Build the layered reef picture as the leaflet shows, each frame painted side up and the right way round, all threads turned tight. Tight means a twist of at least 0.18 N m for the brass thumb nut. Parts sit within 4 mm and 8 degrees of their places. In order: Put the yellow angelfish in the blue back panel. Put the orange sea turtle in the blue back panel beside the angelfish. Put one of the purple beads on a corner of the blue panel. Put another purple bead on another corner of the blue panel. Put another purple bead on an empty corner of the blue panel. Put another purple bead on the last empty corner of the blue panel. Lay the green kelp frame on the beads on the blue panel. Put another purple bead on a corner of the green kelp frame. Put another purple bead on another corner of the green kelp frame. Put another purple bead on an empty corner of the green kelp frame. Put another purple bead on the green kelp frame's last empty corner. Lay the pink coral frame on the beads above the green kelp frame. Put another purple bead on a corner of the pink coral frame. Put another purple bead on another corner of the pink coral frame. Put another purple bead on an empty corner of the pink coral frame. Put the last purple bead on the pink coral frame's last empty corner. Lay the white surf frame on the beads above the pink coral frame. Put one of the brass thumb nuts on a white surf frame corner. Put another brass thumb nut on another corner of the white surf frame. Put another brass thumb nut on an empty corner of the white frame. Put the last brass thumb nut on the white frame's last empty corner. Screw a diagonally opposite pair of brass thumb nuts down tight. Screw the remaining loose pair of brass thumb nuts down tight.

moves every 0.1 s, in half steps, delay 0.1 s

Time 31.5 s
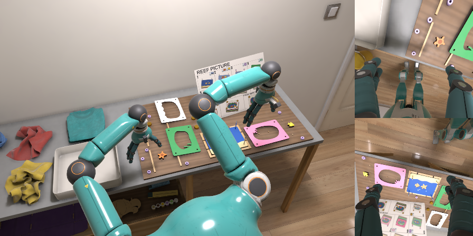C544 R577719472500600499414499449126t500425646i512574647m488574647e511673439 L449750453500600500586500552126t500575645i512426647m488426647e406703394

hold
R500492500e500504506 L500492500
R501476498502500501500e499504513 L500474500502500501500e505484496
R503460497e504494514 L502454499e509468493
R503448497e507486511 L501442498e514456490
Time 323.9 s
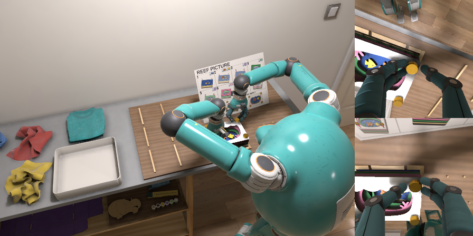C544 R563766518500600500595500530027t500477645i512521646m488521647e629713550 L530768478500600500415500447027t500522646i512479646m488478647e485679426

R500502500502504499500t500503500i500497500m500496500 L500500500500504500500t500495500i500503501m500505500
R499502498502506499500t500504500i500496500m500495500 L502500499500508500500i500504501m500506500
R499500498500508500500m500495500 L502500499500508500500t500495500i500505500m500506500
R500500500500516500500t500504500i500496500m500495500 L500500500500516500500t500495500i500506500m500501500
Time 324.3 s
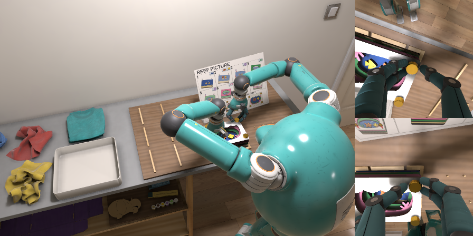C544 R563767518500600500596500527022t500480645i512518646m488519647e629713550 L530768478500600500413500450020t500518646i512481647m488481647e485679426

R501500502500554500500t500504501i500501501m500500499 L498500501498554501500t500498499i500502499m500503499e501500502
R499500502500594500500t500499500i500501500m500499499e502498499 L498500501500594500500t500494498i500505498m500506498
R499500502501612498500t500504498i500497499m500495498 L499502502500612500500t500491496i500508497m500510497
R501500502501616498500t500509496i500492497m500490497 L499500502500616500500t500490496i500508497m500510497
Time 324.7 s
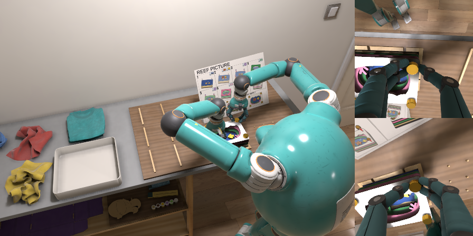C544 R563766518500600500598500478020t500481646i512518647m488519647e629713550 L530768478500600500400500496017t500517646i512483647m488482647e485680426

R501502502499618498500t500512495i500490496m500488496 L499500502500618500500t500489495i500509497m500510496e498508501
R501500502499616498500i500491497 L499500504500616500500t500488495i500509497m500511496
R501500502501616498500 L499500504501618502500i500510497m500512496
R502500501501618498500 L501500504501618502500
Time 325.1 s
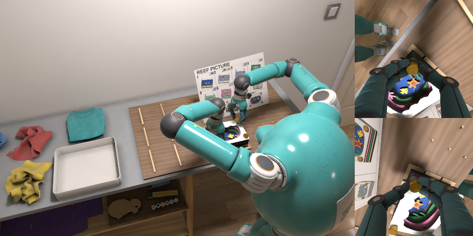C544 R563767518500600500547500411016t500484644i512517646m488517646e630714550 L530768479500600499433501574016t500516645i512484647m488483647e485683426

R502500501501618498500 L501500502500618500500e501504502
R502500501501618498500 L502500501500618500500
R502500501501618498500 L502500501500616500500
R502500499499618498500 L502500501500616500500
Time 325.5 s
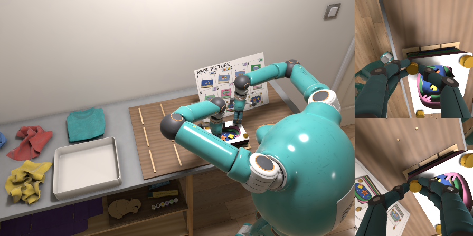C544 R564767518500600500461500408016t500484644i512517646m488517646e630716550 L530768479500600500514500599015t500516645i512484647m488483647e484685427

R502500499499618498500 L502500501500618500500e498504501
R502500499501616498500 L504500501500618500500
R502500499501616498500 L504500499500616500500
R502500499501618498500 L502500499502618499500e497504497
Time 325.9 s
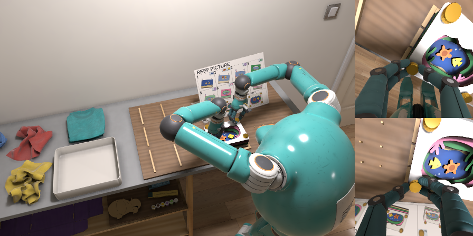C544 R564767518500600500404500471016t500484644i512517646m488517646e631718549 L531768479499600500585501552015t500516645i512484647m488483647e484686427

R501500498501618498500 L501500498500618500500
R499500498499618498500 L501500498500618500500
R500500500499616498500 L501500498500616500500
R499500498501616498500e499502498 L501500498500616500500e499502496
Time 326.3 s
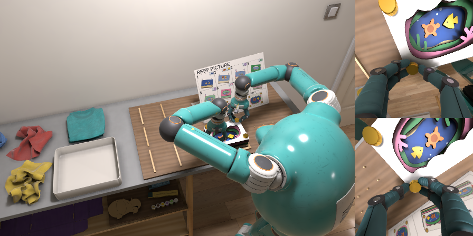C544 R564767517500600500416500555016t500483644i512516646m488517646e630720549 L531768479500600500595500468015t500516645i512484647m488483647e483688426

R499500498501618498500 L499500498500618500500
R499500498499618498500 L499500496500618500500
R499500498499618498500 L499500496500618500500
R498500501499616498500 L498500499498616501500e498502499
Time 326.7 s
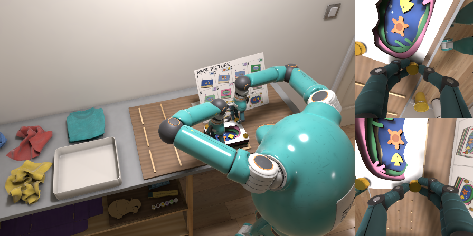C544 R563767517500600500489500599016t500483644i512516646m488517646e630722548 L531768478500600501536501407015t500516645i512484647m488483647e483689425

R498500501499618498500 L498500499498618501500
R498500501499610498500 L498500499500610500500
R500500500499568498500 L498500499500568500500
R499500498 L499500498500524500500t500490496i500506497m500510496
